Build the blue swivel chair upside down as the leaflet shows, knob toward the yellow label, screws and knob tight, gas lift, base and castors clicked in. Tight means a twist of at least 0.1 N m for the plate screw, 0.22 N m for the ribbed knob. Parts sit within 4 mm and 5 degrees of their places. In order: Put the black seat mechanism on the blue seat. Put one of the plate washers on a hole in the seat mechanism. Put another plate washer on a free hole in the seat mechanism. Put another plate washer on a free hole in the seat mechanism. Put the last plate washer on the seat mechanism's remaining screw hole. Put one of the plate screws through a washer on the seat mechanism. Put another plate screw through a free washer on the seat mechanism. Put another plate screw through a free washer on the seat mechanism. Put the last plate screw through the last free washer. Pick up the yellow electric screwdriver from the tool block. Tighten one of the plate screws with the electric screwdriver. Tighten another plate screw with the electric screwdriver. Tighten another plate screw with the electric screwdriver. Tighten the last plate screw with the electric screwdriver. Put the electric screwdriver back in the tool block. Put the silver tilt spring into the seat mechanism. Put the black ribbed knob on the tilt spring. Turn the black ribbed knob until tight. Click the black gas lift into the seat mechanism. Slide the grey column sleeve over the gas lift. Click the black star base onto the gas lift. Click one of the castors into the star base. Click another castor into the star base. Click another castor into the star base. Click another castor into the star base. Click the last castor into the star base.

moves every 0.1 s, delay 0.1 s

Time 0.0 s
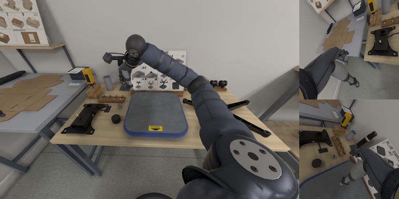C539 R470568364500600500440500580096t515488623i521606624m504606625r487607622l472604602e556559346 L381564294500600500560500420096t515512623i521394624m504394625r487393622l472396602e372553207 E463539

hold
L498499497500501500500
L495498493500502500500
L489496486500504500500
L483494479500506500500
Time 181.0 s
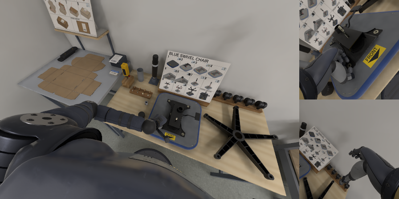C557 R632549304501594535501465594094t515492624i521601625m504601625r487602622l473599605e636550195 L520670304499600500433500425009t518471607i518437608m506457568r490458560l478461554e425611304 E521557

hold
Lr500501501
L500497500l501500501
L499493500
L499485500m500500502r500500502l501500502e500495506
L500477500m500500504l500500502e501493508
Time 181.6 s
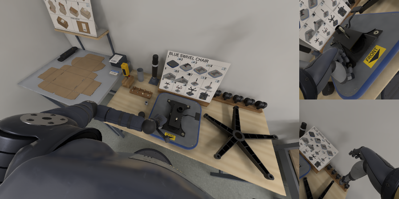C557 R632549304501594535501465594094t515492624i521601625m504601625r487602622l473599605e636550195 L520668304499600500434500425009t518471607i518436608m506457568r490459561l479461556e425611304 E521557

L501472501t500499500m500500504r500500502e501493508
L500470500m500500503r500500502l500500502e502494508
L500474500m500500502e502494508
L500482500r500500502
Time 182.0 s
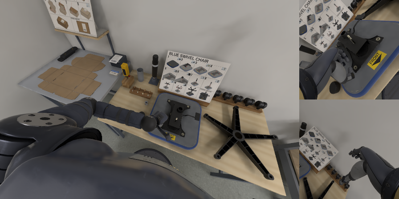C557 R632549304501594535501465594094t515492624i521601625m504601625r487602622l473599605e636550195 L520657304500600500434500425008t518470607i518436608m506457573r490459564l479461558e425608308 E521557

L500490500l500500501
L500496499
hold
hold
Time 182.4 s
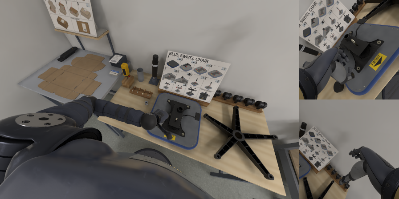C557 R632549304501594535501465594094t515492624i521601625m504601625r487602622l473599605e636550195 L520652304499600500434500425008t518470607i518436608m506457574r490459566l478461559e426607309 E521557

L500500500
Lt500501501i499498502m500500501
Lt500507509i499490511m499499512
Lt501522517i500476517m498485535
Lt499533515i503466513m499463546
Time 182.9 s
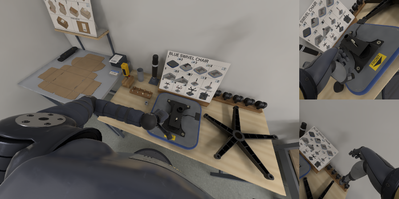C557 R632549304501594535501465594094t515492624i521601625m504601625r487602622l473599605e636550195 L520652304499600500433500425016t518474613i517429616m506457582r490459566l478461560e426607309 E521557

Lt498532507i506473505m501443536
Li506487500m502454516
Lt498510499i504494499m501472502
hold
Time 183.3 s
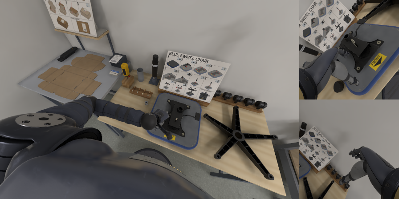C557 R632549304501594535501465594094t515492624i521601625m504601625r487602622l473599605e636550195 L520652304499600500433500425096t516510624i523397625m506400627r490459566l478461560e426607309 E521557

Lm500496499
L498500503t500492501i500508500m500508499
L496500507500501500500t500489502i500512501m500512500
L491501514500503500500t500486501i500512500m500512500
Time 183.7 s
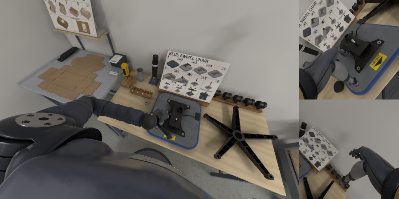C557 R632549304501594535501465594094t515492624i521601625m504601625r487602622l473599605e636550195 L519652305499600500433500425092t515507624i524401626m506399625r490459566l478461560e425607310 E521557

L485502522500504500500t500488500i500511500m500512500
L480502530500506499500t500490500i500511500m500512500
L476502537500507499500t499489500i500511500m500512500
L472501541500508500500t500489500i500511500m500512500e468466506
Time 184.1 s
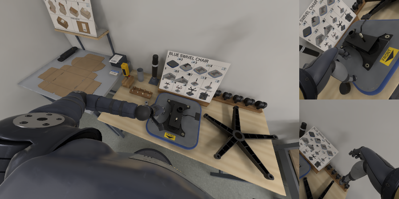C557 R632549304501594535501465594094t515492624i521601625m504601625r487602622l473599605e636550195 L513653316500600500428500431062t515493625i524417626m506415625r490459566l478461560e416600311 E521557

L471500542500508500500t500491500i500512500m500512500e470465505
L470500542500507500500t500491500i500512500m500512500e473468501
L470500542500507500500t500490500i500506500m500505500e477470500
L470501542500508500500t500491500i500504500m500505500
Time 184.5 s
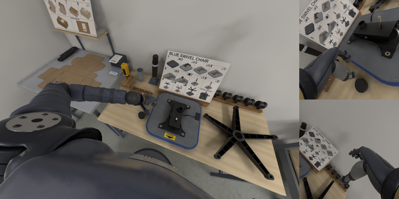C557 R632549304501594535501465594094t515492624i521601625m504601625r487602622l473599605e636550195 L500653334499600500420500439035t515480625i524431626m506430625r490459566l478461560e404586313 E521557

L470502542500508500500t500498499i500504499m500503499
L470503542499507500500t500497500i500502500m500503500
L471504542499507500500t500496499i500502499
L471506542500507500500t500498500i500499500
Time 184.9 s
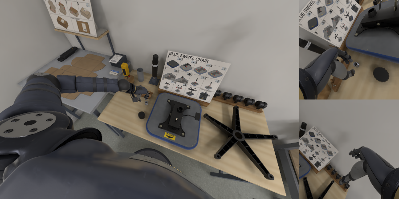C557 R632549304501594535501465594094t515492624i521601625m504601625r487602622l473599605e636550195 L487654352499600500414499449025t515474625i524435625m506433625r490459566l478461560e398575313 E521557

L471507542500507500500
L471507542500507499500
L472509542501507499500
L473513538500507500500
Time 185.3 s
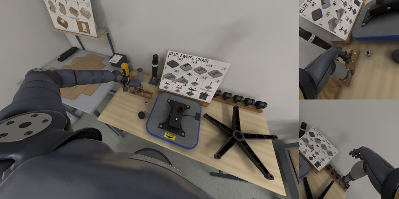C557 R632549304501594535501465594094t515492624i521601625m504601625r487602622l473599605e636550195 L474657371500600500409500458023t515473624i524434625m506434625r490459566l478461560e399571315 E521557

L475516534500507500500
L480517528501506500500
L484517522501505500500
L490515514
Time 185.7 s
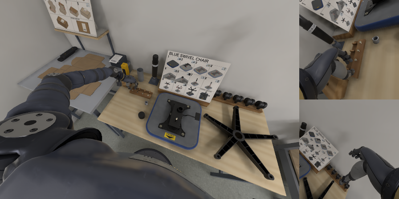C557 R632549304501594535501465594094t515492624i521601625m504601625r487602622l473599605e636550195 L464664384500600500406500466023t515473624i524434625m506434625r490459566l478461560e405579317 E521557

L495512506500501501500
L498507502
hold
hold
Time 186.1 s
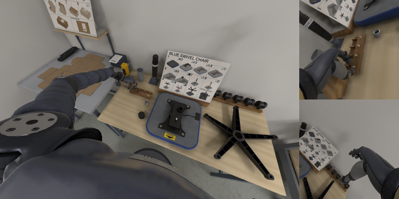C557 R632549304501594535501465594094t515492624i521601625m504601625r487602622l473599605e636550195 L462668387500600500405500468023t515473624i524434625m506434625r490459566l478461560e410583319 E521557

hold
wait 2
L500502501
L500506501500501499500
L500509500
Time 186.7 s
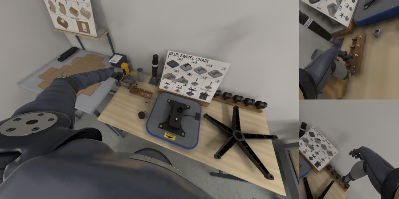C557 R632549304501594535501465594094t515492624i521601625m504601625r487602622l473599605e636550195 L462669387500600500405500468023t515473624i524434625m506434625r490459566l478461560e410584319 E521557

L500511499
L501510500
L500509500
L500506500
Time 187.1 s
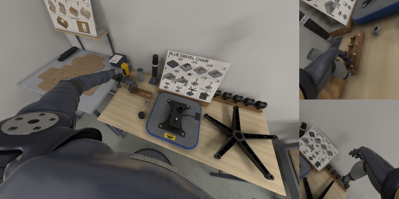C557 R632549304501594535501465594094t515492624i521601625m504601625r487602622l473599605e636550195 L462673387501600500405500469023t515473624i524434625m506434625r490459566l478461560e413587319 E521557

L500504500
hold
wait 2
Lt500495500i500504500m500505500
hold
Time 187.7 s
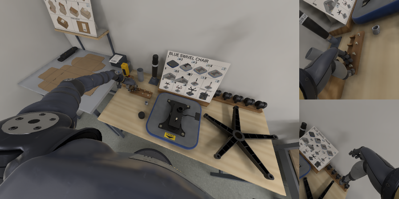C557 R632549304501594535501465594094t515492624i521601625m504601625r487602622l473599605e636550195 L462674388500600500405500469024t515473624i524434625m506434625r490459566l478461560e414588319 E521557

Li500505500m500505500
Lt499494500i500505500m500505500
Li500505500m500505500
Lt499493499i500505500m500504500
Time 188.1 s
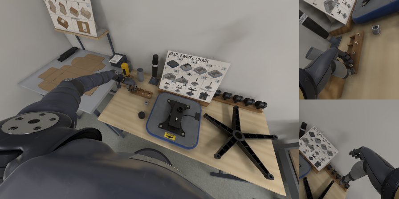C557 R632549304501594535501465594094t515492624i521601625m504601625r487602622l473599605e636550195 L462674388500600500405500469016t516471625i524440625m506440626r490459566l478461560e414588319 E521557

Lt500496499i500501500m500501500
Lt500494498i500501499m500502499r500500499l500500499
Lt500495499r500500498l501500498
Li500501500
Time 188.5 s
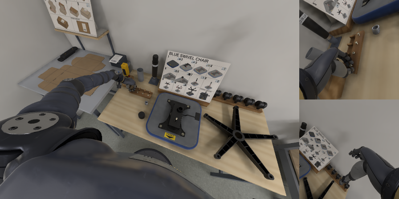C557 R632549304501594535501465594094t515492624i521601625m504601625r487602622l473599605e636550195 L462674388500600500405500469008t515467624i524443625m506444625r490459565l478461559e414588319 E521557

Lr500500498l500500498
hold
hold
hold
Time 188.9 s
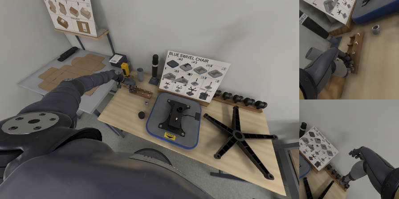C557 R632549304501594535501465594094t515492624i521601625m504601625r487602622l473599605e636550195 L462674388500600500405500469005t515465624i524444625m506445625r491459563l479461557e414588319 E521557

L501500500m500501500
L501498500
L500493500
L500487499i500501500e491489501
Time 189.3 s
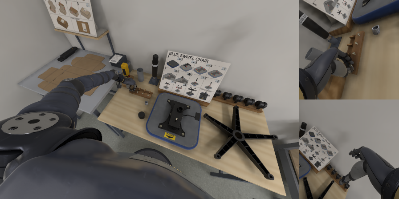C557 R632549304501594535501465594094t515492624i521601625m504601625r487602622l473599605e636550195 L462674387500600500405500469005t515464624i524444625m506445625r491459563l478461557e414587319 E521557

L503483498
L508481497500499500500
L517480493500497500500t500498499m500502499
L526478491500496500500i499501499
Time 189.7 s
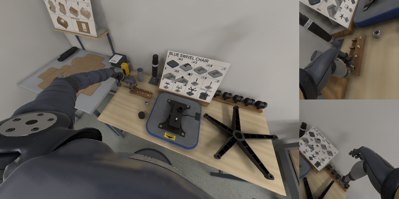C557 R632549304501594535501465594094t515492624i521601625m504601625r487602622l473599605e636550195 L464667387500600500405500468004t515464624i524444625m506445625r491459563l478461557e410583319 E521557

L535477487500495500500
L543478483500494500500t500498500m500501500e501481508
L547480481500493500500i500501500e507480512
L549483480500493500500
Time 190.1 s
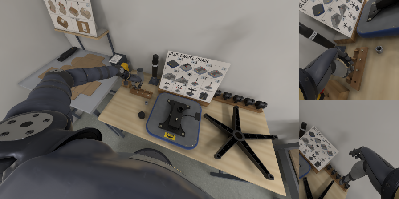C557 R632549304501594535501465594094t515492624i521601625m504601625r487602622l473599605e636550195 L478658381500600500408500461004t515464624i523444625m506445625r491459563l478461557e408575321 E521557

L550487479500493500500
L551490479499493499500
L551492479499493499500
L551492479500493500500
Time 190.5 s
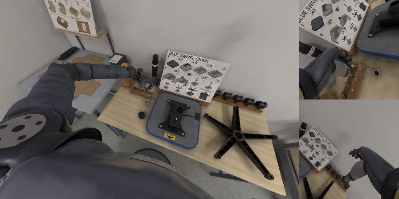C557 R632549304501594535501465594094t515492624i521601625m504601625r487602622l473599605e636550195 L500652372500600500412500452004t515464624i524444625m506445625r491459563l478461557e415571326 E521557

L551494479500493500500
L551495479500492500500e535512508
L552497479500492500500e540512507
L552498480500493500500
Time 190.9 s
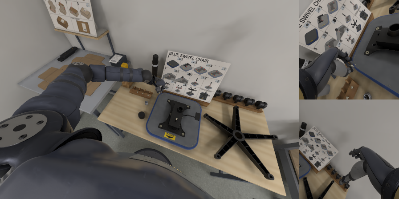C557 R632549304501594535501465594094t515492624i521601625m504601625r487602622l473599605e636550195 L522649363500600500418500443004t515464624i524444625m506445625r491459563l478461557e428575330 E521557

L552499480500493500500
L552499479500493500500
L552501479500493500500e550511496
L551502479501493500500e551509493
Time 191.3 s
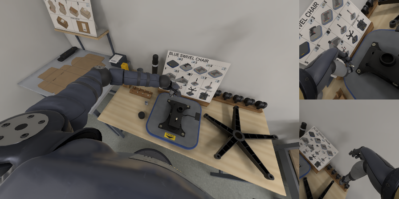C557 R632549304501594535501465594094t515492624i521601625m504601625r487602622l473599605e636550195 L545649355500600499424500435004t515464624i524444625m506445625r491459563l478461557e448582331 E521557

L549504479501493500500e550509489
L545507479500494500500e547509486
L537509482500496500500
L528510485501497500500
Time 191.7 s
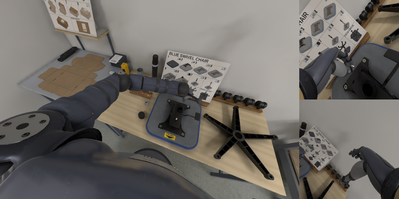C557 R632549304501594535501465594094t515492624i521601625m504601625r487602622l473599605e636550195 L566651346500600499431499427004t515464624i524444625m506445625r491459563l478461557e470586327 E521557

L517508491
L508506495500499499500
L503503499
L500501500
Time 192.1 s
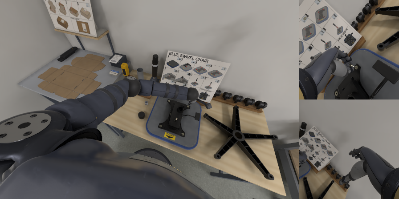C557 R632549304501594535501465594094t515492624i521601625m504601625r487602622l473599605e636550195 L575654342500600500433500425004t515464624i524444625m506445625r491459563l478461557e479588322 E521557

hold
hold
L500500500
hold
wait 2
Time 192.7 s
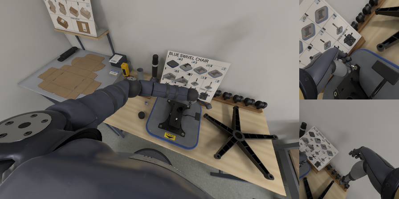C557 R632549304501594535501465594094t515492624i521601625m504601625r487602622l473599605e636550195 L575655341500600500434500425004t515464624i524444625m506445625r491459563l478461557e479589322 E521557

L500504500501500502500
L500508501502500503500
L500511501502500503500
L500512501502500503500
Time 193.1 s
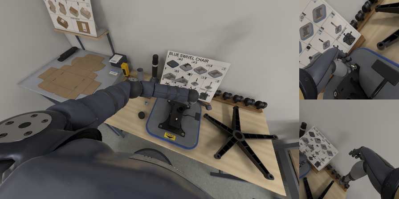C557 R632549304501594535501465594094t515492624i521601625m504601625r487602622l473599605e636550195 L575657342497600502434499425004t515464624i524444625m506445625r491459563l478461557e481589321 E521557

L500510500502500502500
L499506500
hold
L500501501
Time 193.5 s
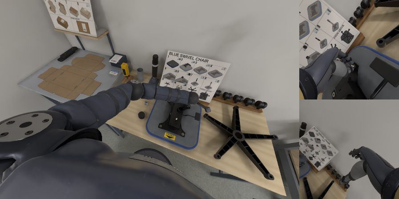C557 R632549304501594535501465594094t515492624i521601625m504601625r487602622l473599605e636550195 L575661342495600504434499425004t515464624i524444625m506445625r491459563l478461557e483590319 E521557

hold
hold
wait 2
L500501499499500500500
L500502499
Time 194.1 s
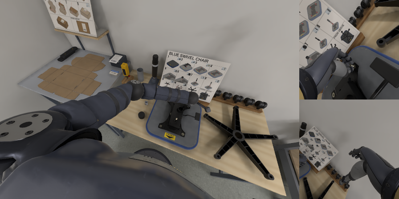C557 R632549304501594535501465594094t515492624i521601625m504601625r487602622l473599605e636550195 L575661342495600504434499425004t515464624i524444625m506445625r491459563l478461557e483591319 E521557

L500503500
L500503500
L499503500
L499502500
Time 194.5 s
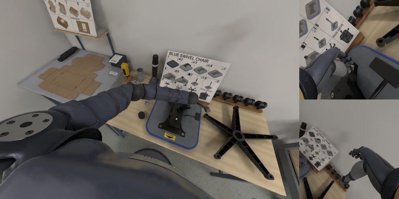C557 R632549304501594535501465594094t515492624i521601625m504601625r487602622l473599605e636550195 L575662342495600503434499425004t515464624i524444625m506445625r491459563l478461557e483591319 E521557

hold
hold
hold
hold
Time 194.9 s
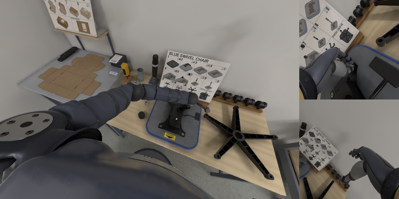C557 R632549304501594535501465594094t515492624i521601625m504601625r487602622l473599605e636550195 L575662342495600503434499425004t515464624i524444625m506445625r491459563l478461557e483591319 E521557

L500498500
L500496500
L500492500
L500489500
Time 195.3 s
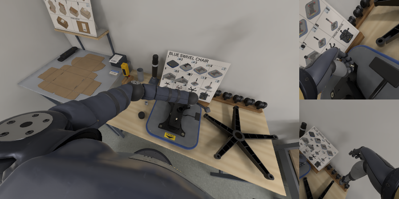C557 R632549304501594535501465594094t515492624i521601625m504601625r487602622l473599605e636550195 L575662342495600503434499425004t515464624i524444625m506445625r491459563l478461557e483591319 E521557

L500488500e499492505
L500489500
L500491500
L500494500
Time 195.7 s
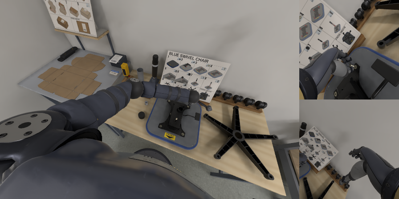C557 R632549304501594535501465594094t515492624i521601625m504601625r487602622l473599605e636550195 L575657342495600503434499425004t515464624i524444625m506445625r491459563l478461557e482589321 E521557

hold
hold
hold
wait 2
L499505501497500500500
